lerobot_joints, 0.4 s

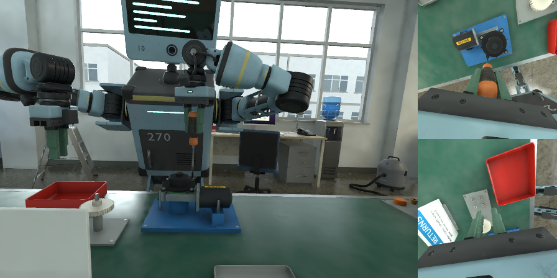R joints 137 55 -95 118 -77 94 -26, 441 -249 187, 0 0 -100, -100 2 0, 19. L joints 130 29 -71 120 111 -106 -116, 367 96 254, 0 1 -100, -52 -86 0, 29. Torso joints 373. Base. Camera 995 107 318, -99 6 -15, 5 100 4
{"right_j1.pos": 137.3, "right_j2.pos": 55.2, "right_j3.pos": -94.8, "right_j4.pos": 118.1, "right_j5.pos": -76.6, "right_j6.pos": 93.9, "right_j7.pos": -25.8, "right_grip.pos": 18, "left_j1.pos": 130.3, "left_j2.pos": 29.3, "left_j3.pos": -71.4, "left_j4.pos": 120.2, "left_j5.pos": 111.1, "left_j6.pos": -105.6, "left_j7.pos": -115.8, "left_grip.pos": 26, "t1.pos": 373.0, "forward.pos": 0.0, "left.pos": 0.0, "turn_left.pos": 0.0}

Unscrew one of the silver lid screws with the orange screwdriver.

{"right_j1.pos": 137.4, "right_j2.pos": 55.1, "right_j3.pos": -94.7, "right_j4.pos": 118.0, "right_j5.pos": -76.6, "right_j6.pos": 94.0, "right_j7.pos": -25.8, "right_grip.pos": 18, "left_j1.pos": 130.0, "left_j2.pos": 29.3, "left_j3.pos": -71.7, "left_j4.pos": 120.7, "left_j5.pos": 110.5, "left_j6.pos": -105.3, "left_j7.pos": -134.8, "left_grip.pos": 0, "t1.pos": 372.6, "forward.pos": -0.1, "left.pos": 0.2, "turn_left.pos": 0.0}
